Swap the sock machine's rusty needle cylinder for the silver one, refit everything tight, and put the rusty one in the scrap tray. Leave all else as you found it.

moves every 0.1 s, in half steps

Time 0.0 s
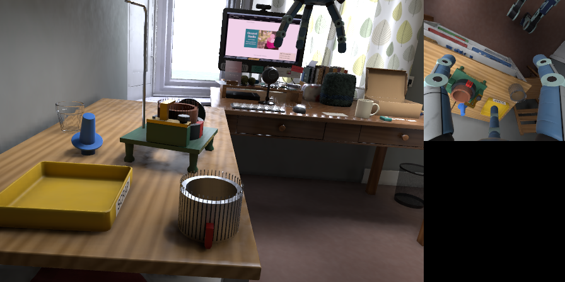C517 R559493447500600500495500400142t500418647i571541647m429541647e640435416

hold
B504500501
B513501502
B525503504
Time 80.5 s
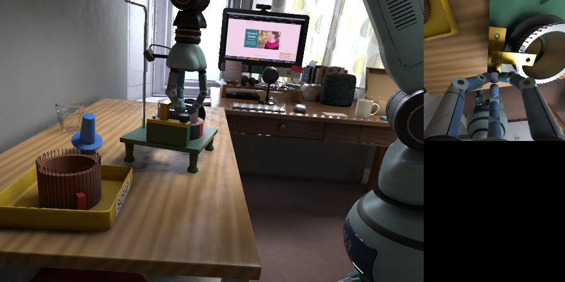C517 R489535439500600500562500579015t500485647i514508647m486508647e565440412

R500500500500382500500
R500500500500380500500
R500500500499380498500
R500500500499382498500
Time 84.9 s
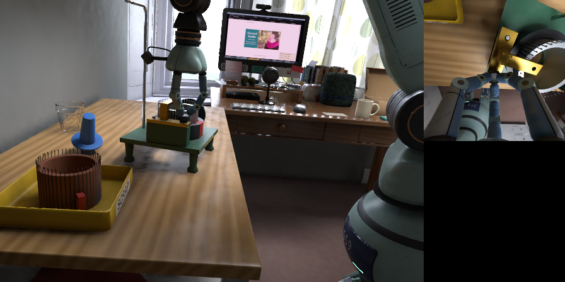C517 R489536439500600500552500585012t500485647i511506646m488507646e565440412

R500512500498624501500
R500512500500622500500i503506502
R500512500500622500500i503506502
R500512500500622500500m496501502
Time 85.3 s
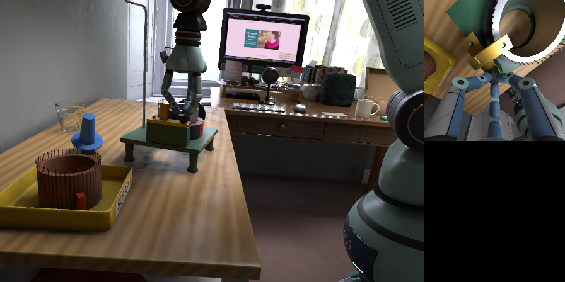C517 R489536439500600500599500513012t500485647i512507646m488508646e565440412

R500512500500586500500i503506502
R500512500500538500500
R500512500500512500500i504506503
Rm495500503
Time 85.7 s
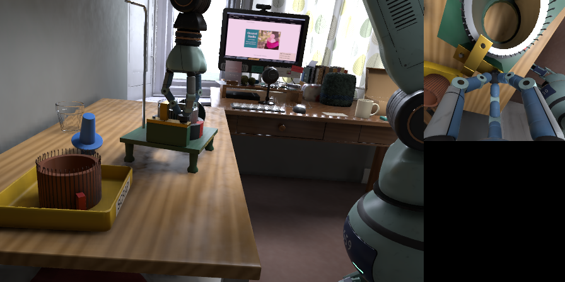C517 R489536439499600500599501485013t500485647i512507646m488508646e565440412

hold
R500506500499496498500
R500496500499486498500m494500503
R500494500500454500500
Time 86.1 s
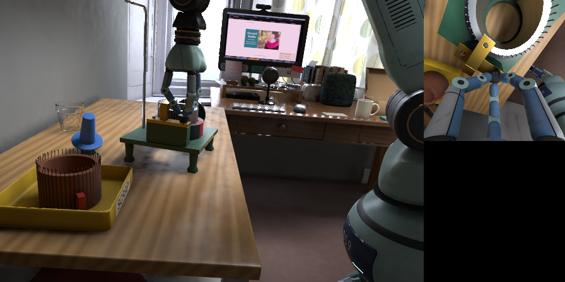C517 R489536439500600500600500495017t500485647i514512648m485508649e565440412

R500496500500414500500i502501501m497500501
R500498500500388500500i499496498m502500498
R500500500500380500500i498495498m504500498
R500500500500380500500
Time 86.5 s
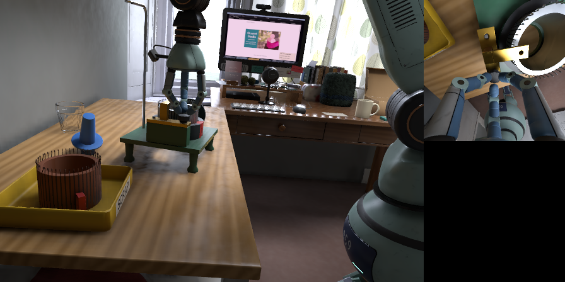C517 R489535439500600500579500561016t500485647i514509647m485507647e565440412

R500500500500382500500m502500499
R500500500500380500500
R500500500500380500500
R500500500499380498500
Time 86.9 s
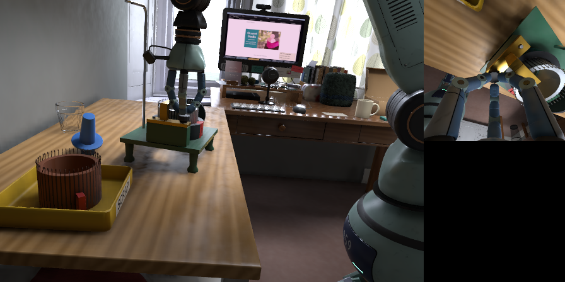C517 R489535439500600500491500600014t500485647i513508647m487507647e565439412

R500500500499380498500
R500502500500380500500
R500500500498380501500
R500500500499380498500
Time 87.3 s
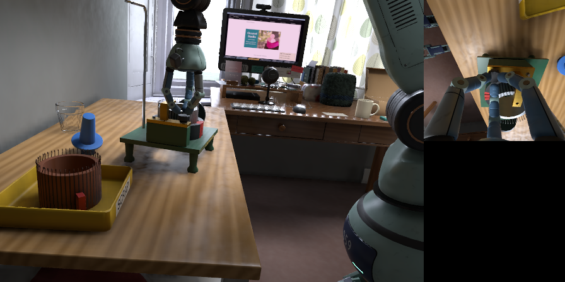C517 R489535439500600500417500555014t500485647i513508647m487507647e565439412

R501500502499380498500
R500500500500382500500
R500500500500382500500
R500500500500380500500
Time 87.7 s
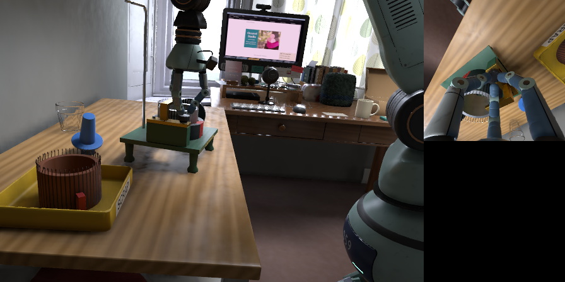C517 R489535439500600500405500470014t500485647i513508647m487507647e565439412

R500500500500382500500
R500500500500380500500
R500500500499380498500
R500500500499382498500
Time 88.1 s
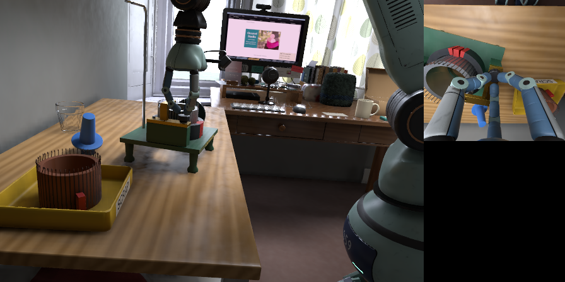C517 R489535439500600500463500407014t500485647i513508647m487507647e565440412

R500502500500380500500
R500500500500380500500
R500500500500380500500
R500502500500380500500
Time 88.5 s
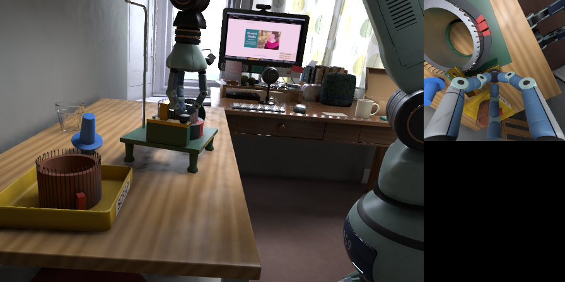C517 R489535439500600500549500413014t500485647i513508647m487507647e565440412

R500508500500380500500
R500510500500422500500
R500512500500478500500
R500512500500540500500i500499500
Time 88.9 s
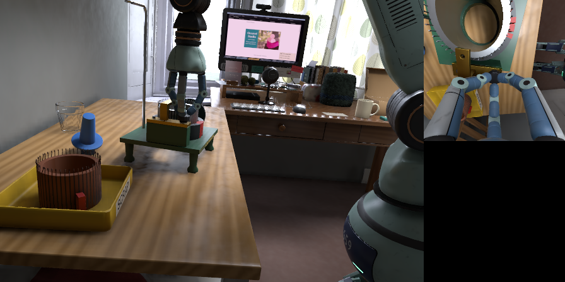C517 R489536439500600500580500439013t500485647i512507646m488507646e565440412

R500512500500588500500
R498512501500614500500
R498512501500622500500
R498512501500622500500m499500502
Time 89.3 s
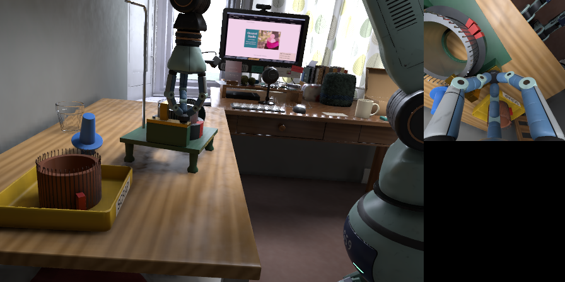C517 R489536439500600500511500401012t500485647i513506646m488507646e565440412

R498512501500622500500i500501502
R499512502502624499500i500502502m498501502
R499512502502624499500
R499512502500622500500
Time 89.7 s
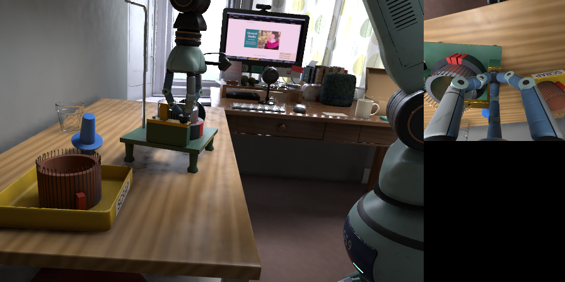C517 R489536439500600500437500422012t500485647i513506646m489507646e565440412

R499512502500622500500m497501502
R501512502502622499500i500503502
R501512502502622499500
R501512502500624500500i500504502
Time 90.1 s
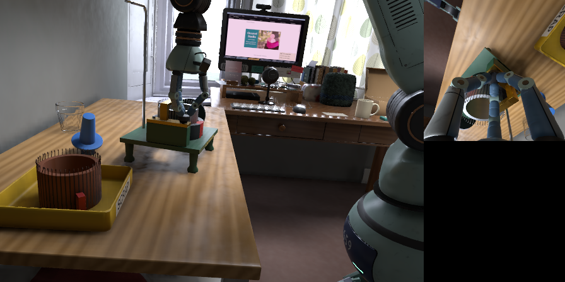C517 R489536439499600500400499500012t500485647i512506646m488507646e565440412

R499514502500624500500m496502502
R501514502499624498500
R501514502499622498500
R501514502500622500500i501505502
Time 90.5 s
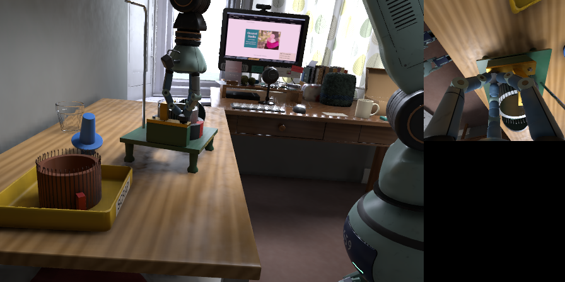C517 R489536439500600500446500584012t500485647i512506646m488506646e565440412

R501514502500622500500
R500514500499624498500m496503502
R500514500499622498500i502506502
R500514500500624500500
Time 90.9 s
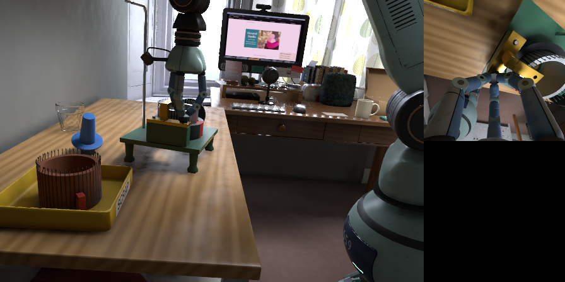C517 R489536439500600500532500595012t500485647i511506646m487507646e564440412

R502512501500624500500
R502512501500624500500i503506502
R500512500500624500500
R500512500500622500500
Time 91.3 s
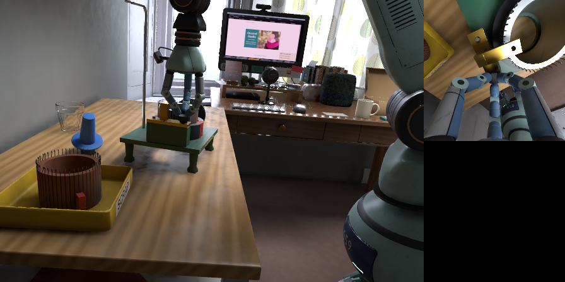C517 R489536439500600500594500533013t500485647i512507646m488508646e565440412

R500512500500620500500i503506502
R500512500500586500500
R500512500500538500500i503506502
hold
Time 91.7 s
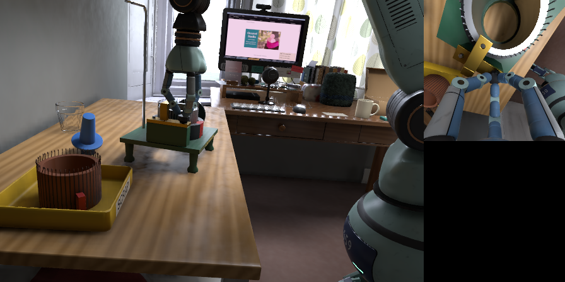C517 R489536439500600500599500486013t500485647i512508646m488508646e564440412

R502512499500504500500i504505502m495501503
hold
hold
R500502500500494500500
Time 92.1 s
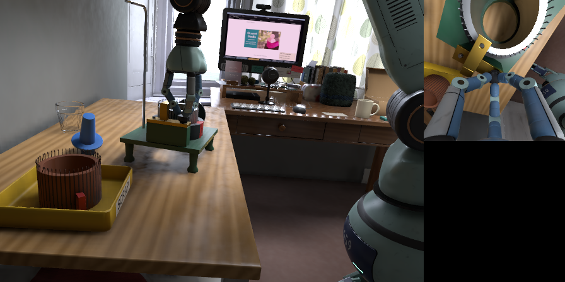C517 R489536439500600500599500485013t500485647i513508646m488507646e565440412

R500492500500480500500t500494500i509508502m488505503
R500490500500444500500t500490500i514509501m483508502
R500492500500410500500i507502499m489506499
R500496500500392500500i502498499m498502498
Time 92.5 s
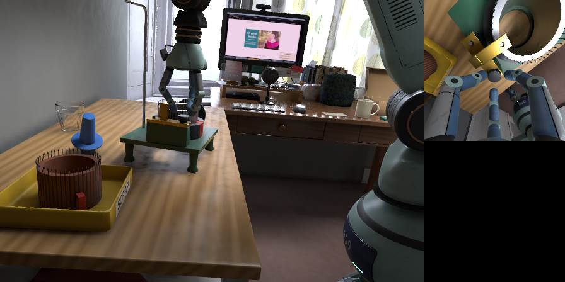C517 R489535439500600500594500533038t500476647i523515647m474514648e565439412

R500500500500390500500m503499498
R500500500499390498500
R500500500499390498500
R498500501500388500500
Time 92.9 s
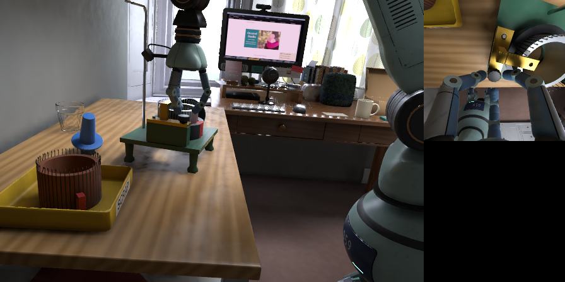C517 R489535439500600500539500592035t500475647i522513647m477512647e565440412

R500500500500390500500m501500500
R500500500500390500500
R498502501499388498500i502499500
R498504501499390498500i504499500
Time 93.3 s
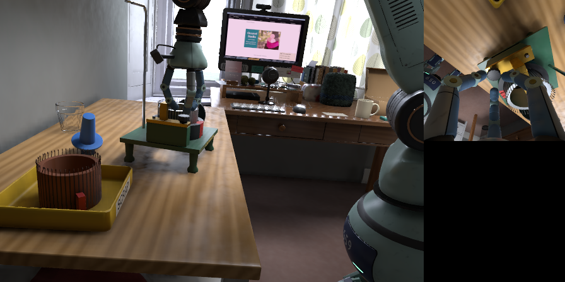C517 R489534439500600501468499595032t500475647i519513646m478513647e566439412

R499506498499390498500
R499516498504388501500i505499501
R499522498509390504500i502500501
R501524498514390505500
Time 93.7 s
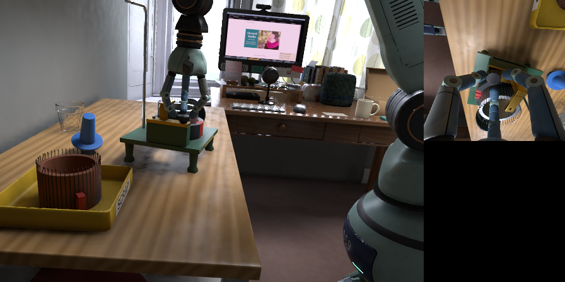C517 R489538439496600504405495532034t500475647i523512647m478513647e566439411

R503522497513398503500t500506500i495498500m505497500
R502514499509436502500t500512500i489495500m510494500
R500506500502486501500t500503499i497499499m502499499
R500502500497546505500t500503497i495497497m505497497
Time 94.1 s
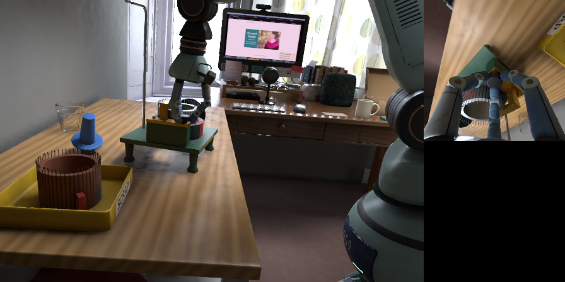C517 R489540439493599508400493500027t500479647i519510647m481511647e568438410

R498502501494594508500t500507495i490494493m511494493
R498500501492614508500t500508496i489495494m511493494
R500498500492610508500t500506497i491497496m508495496
R500498500495572505500t500502499i497499499m502498499
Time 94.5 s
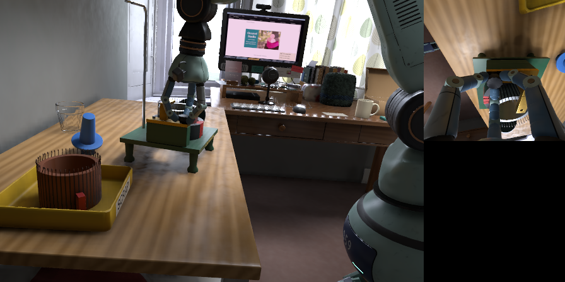C517 R489540439493599508429490570025t500480645i519509646m483511646e567438410

R500498500499520502500t500498501i501501501m498501501
R500498500503456497500t500497500i502502500m497502500
R500500500506406492500i502502500m498501500
R500500500508384492500t500499500
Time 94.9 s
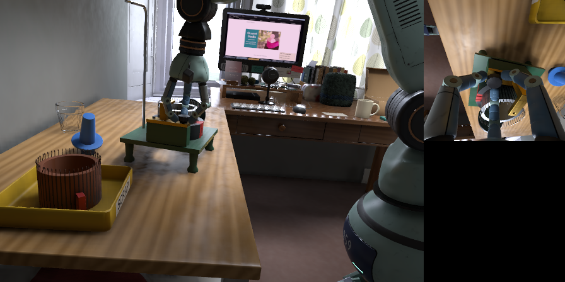C517 R489540439493599508407491535031t500477646i521511646m480512646e567438410

R500500500508388492500t500505501i494498501m504497501
R500500500505430495500t500510501i490496500m509495501
R500502500501482498500t500501500i496499499m502498500
R500502500497546503500t500504496i493496495m507496495
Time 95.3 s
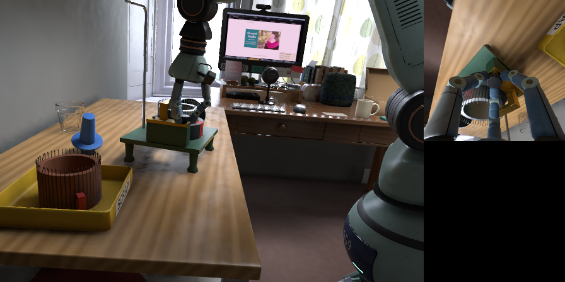C517 R489540439493599508400493500026t500479647i519511648m482511648e568438410

R498502501493594506500t500508495i488492492m512493492
R500502500492614508500t500509495m513493492
R500500500492610510500t500507498i490495496m509495496
R500498500496572507500t500502499i496499499m502498499
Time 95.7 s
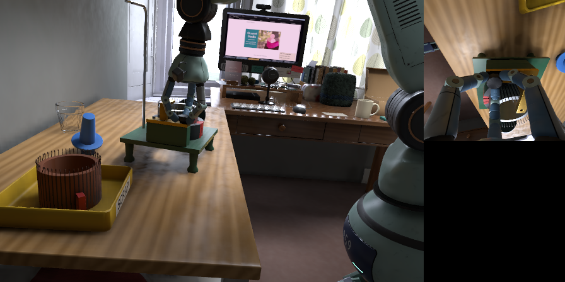C517 R489540439493599508429489570025t500480646i519508646m484511646e567438410

R500498500499518502500t500498500i500502500m498500501
R500500500503456497500t500497500i502503500m496501501
R500500500506406492500
R500500500508384490500
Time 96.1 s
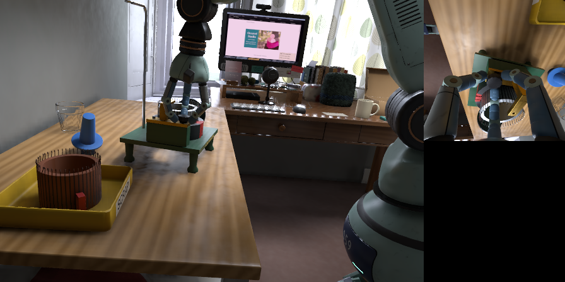C517 R489540439493599508407491534031t500477646i521511647m480512647e567438410

R500500500508390492500t500504501i494497500m504497500
R500500500505430495500t500510501i490495500m509494500
R500500500501482498500t500502499i495498498m505497498
R500500500497546503500t500504497i492495495m508495495
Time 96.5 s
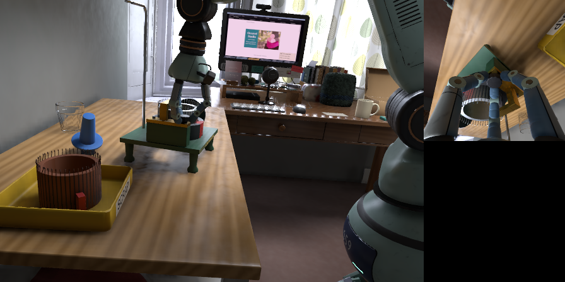C517 R489540439493599508400493495025t500480648i518511648m482510648e567438410

R500502500494594508500t500508494i487492491m513493491
R500500500492616510500t500506497i491495495m508495495
R500498500492610508500t500504498i493497497m506496497
R500498500495570505500t500501500i497500500m501498500
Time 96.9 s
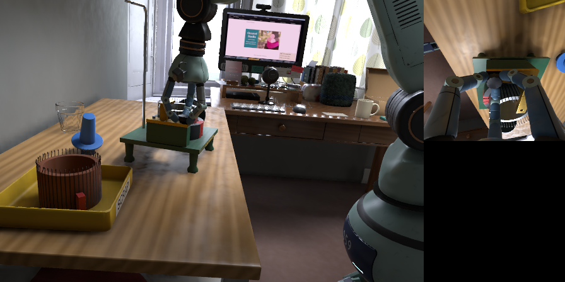C517 R489541439493599508424490565024t500479646i519508646m485512646e567438410

R499498498499520502500t500499500i500502500m498499500
R499498498503456497500t500497500i502503500m496500500
R500500500506406492500t500497500
R500500500508384492500m498500500
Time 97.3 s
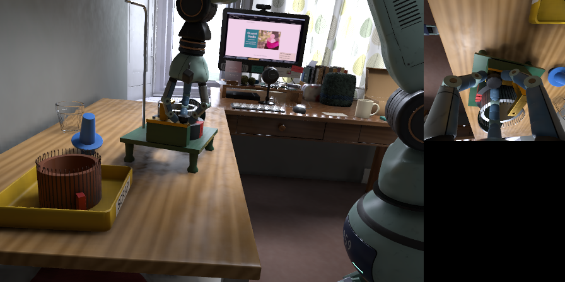C517 R489540439493599508407491535030t500476646i521511647m481512646e567438410

R500500500508388492500t500505501i495499500m504497501
R500500500505430495500t500510501i490496500m508494501
R500500500501484498500t500508500i493497500m506496500
R500500500497546503500t500501498i496498497m504498497
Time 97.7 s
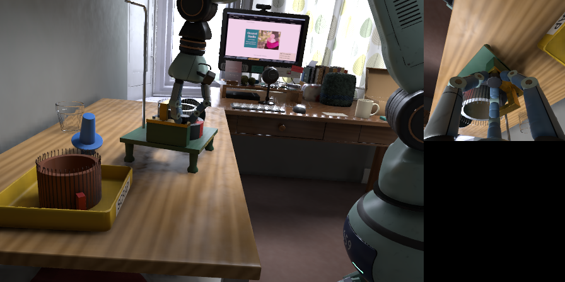C517 R489540439493599508400493500025t500480648i518510648m483511648e567438410

R500502500494594508500t500505495i491494493m509495493
R500502500492614508500t500509494i486493491m513491491
R500500500492610508500i485496493m510490493
R500498500495570505500t500505498i490503497m504489496
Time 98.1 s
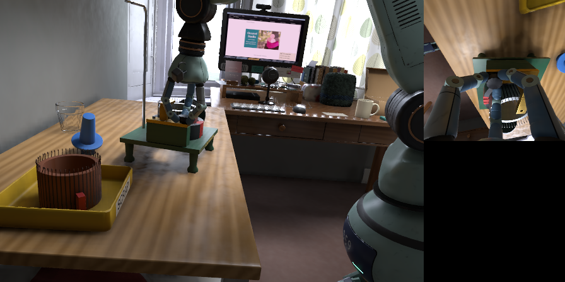C517 R489541439494599508429490570024t500480645i519504645m486514645e567438410

R500496500499526502500t500506498i488504497m504487496
Rt500507497i485504495m505485495
Rt500509496i484503495m506484494
Rt500507497i491499496m507491495
R502498501501500502500t500502499i496501499m502496499
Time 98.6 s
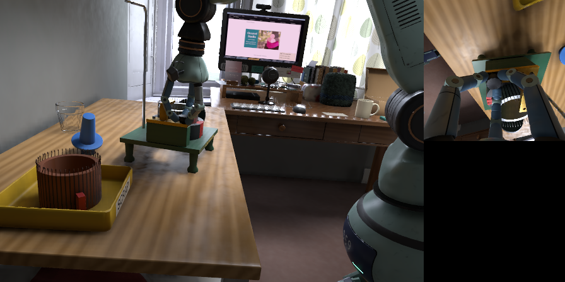C517 R489541439494599508432490573024t500479646i518505645m485514646e567438410

R502498501501494502500t500499500i501501500m499501500
R501498502501466498500t500497500i503502500m497501500
R500498500505438495500t500496500i502502500m497501500
R500500500507424494500
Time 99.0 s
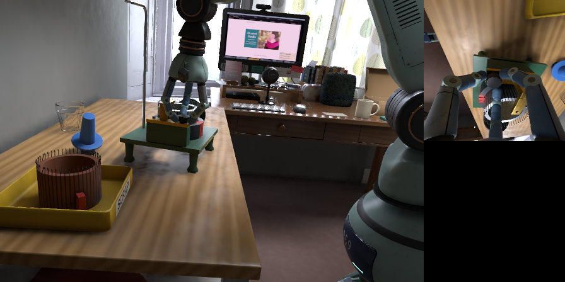C517 R489540439493599508413490548031t500476646i522506646m483516646e567438410

R502500499505420495500t500499500
R500500500505420495500i501502500m498500500
R500500500505426495500t500504501i494502501m502493501
R500500500505454495500t500510501i489499501m506490501
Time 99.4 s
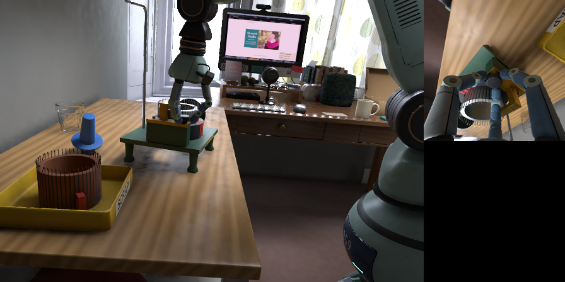C517 R489540439493599507400493495029t500477646i520509647m482513647e568438410

R500500500501484498500t500511500
Rt500503498i493498496m505495496
R501502502500508500500t500512492i481491487m518489487
R500504500499536502500t500520486i471485478m529484477
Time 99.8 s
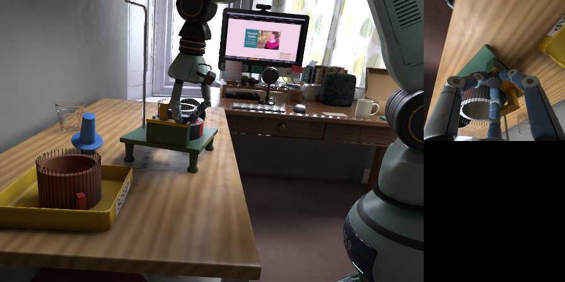C517 R489540439493599508400494496024t500480646i518508646m484511646e567438410

R500500500495564505500t500520489i472486481m527485481
R500498500494580508500t500518491i473490484m524485484
R500496500496582507500t500518491i470492483m522481483
R499496498496584507500t500520489i466493480m522478481
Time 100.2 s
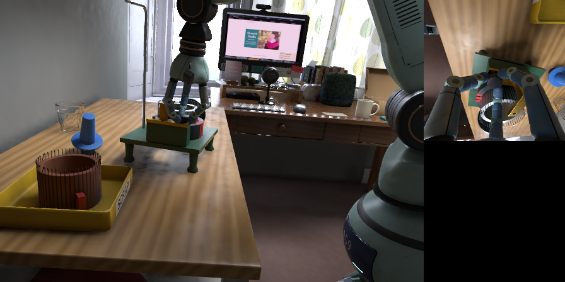C517 R489541439493599508415490552023t500481645i521503646m489515645e567438410

R499498498493578506500m520476481
R498498499495548505500i465494479
R498496499499520502500m518474482
hold
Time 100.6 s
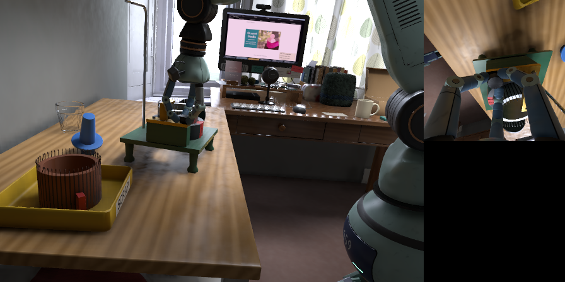C517 R490541439494600507434490574023t500481645i521503645m490516644e567438410

Ri464496479m516472482
R500500500500500500500
Rt501521489i463497479m516470482
hold
Rt501520489i463498479m515469482
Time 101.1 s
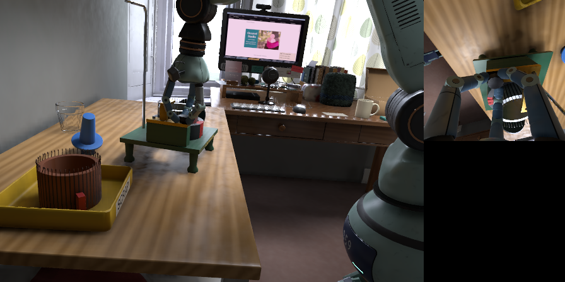C517 R490541439494600507433491573023t500481645i521503646m490516645e567438410

Rt501518491i467494481m517475483
R498498499502500501500t500508497i487496495m508490495
R498496499502494501500t500499500i501500500m499500500
R498496499502490501500t500497500i502502500m498501500
R498496499502488501500t500496500i503503500m496502500
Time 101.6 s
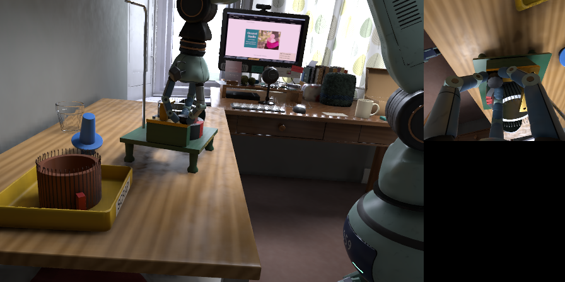C517 R489540439493599508429490570028t500478645i523503646m488517645e567438410

R498488499502486499500
R499476498500484500500
R500462500500488500500i501503500m495500500
R500450500t500497501i501506501m492498501
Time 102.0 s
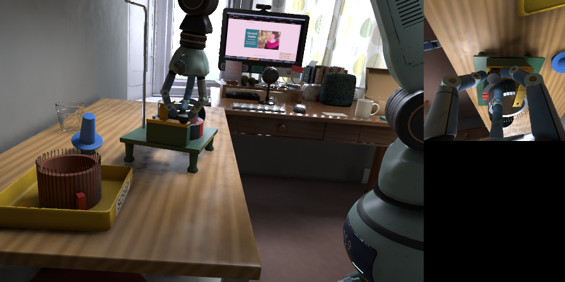C517 R489535439492599507422489562033t500476645i525506646m485518645e569437410

R510438497499498496500t500484501i511513500m481504501
R523428494497496495500t500482501i513513500m481505501
R547432489494494493500
R568448484494492491500i505505500m493502500
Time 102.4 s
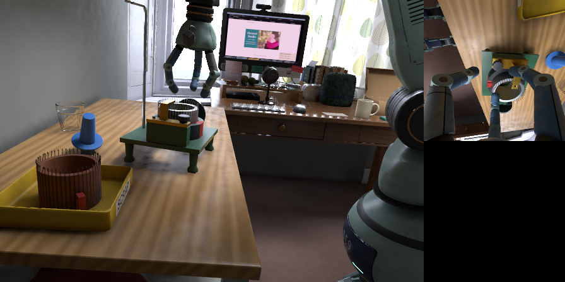C517 R494521437495600505420493560065t500459647i536519646m466521646e577434407

R566464482492492492500t500498500m497500500
R552476484492492492500
R529488492
hold
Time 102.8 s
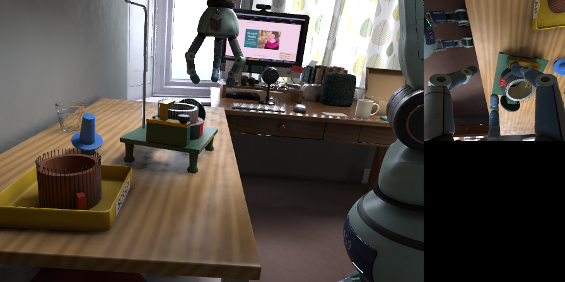C517 R506515434499600500417499556069t500457647i537521646m463521646e585431405

hold
hold
hold
hold
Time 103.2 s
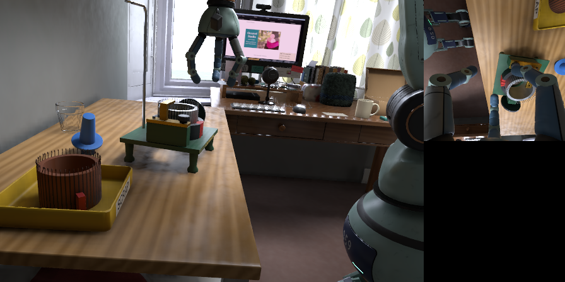C517 R506515434500600500417500556069t500457647i537521646m463521646e585431405

hold
hold
hold
hold
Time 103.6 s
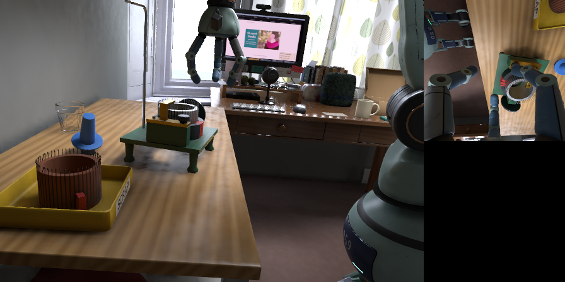C517 R506515434500600500417500556069t500457647i537521646m463521646e585431405

hold
hold
hold
hold
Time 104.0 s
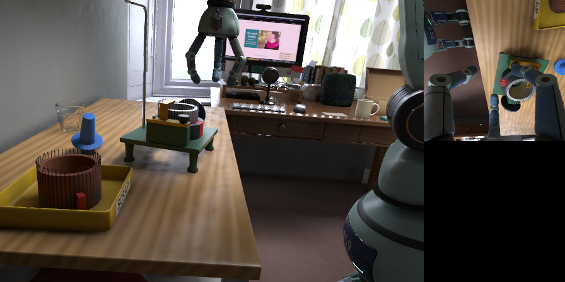C517 R506515434500600500417500556069t500457647i537521646m463521646e585431405

done
